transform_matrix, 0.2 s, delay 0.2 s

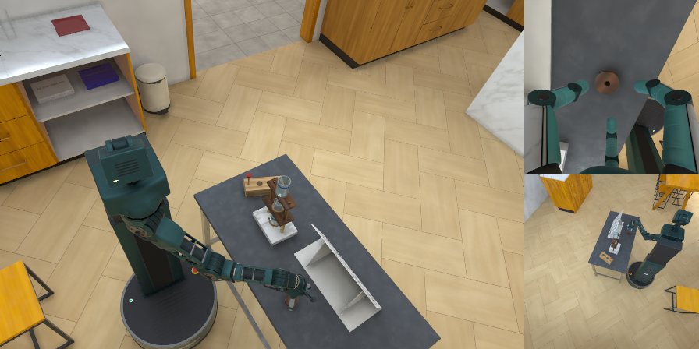R 446 441 103, 6 5 -100, -19 -98 -6, 78, tips 0 -47 152, 41 24 152, -41 24 152. Base. Camera 784 -53 1640, -49 36 -79, 49 87 9
matrix: 0.979 -0.193 0.064 0.446 -0.196 -0.979 0.048 0.441 0.053 -0.059 -0.997 0.103; gripper: 0.078; thumb: 0.000 -0.047 0.152; index: 0.041 0.024 0.152; middle: -0.041 0.024 0.152
base: 0.000 0.000 0.000

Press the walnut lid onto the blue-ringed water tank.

matrix: 0.980 -0.201 0.001 0.442 -0.201 -0.980 0.003 0.452 0.000 -0.003 -1.000 0.066
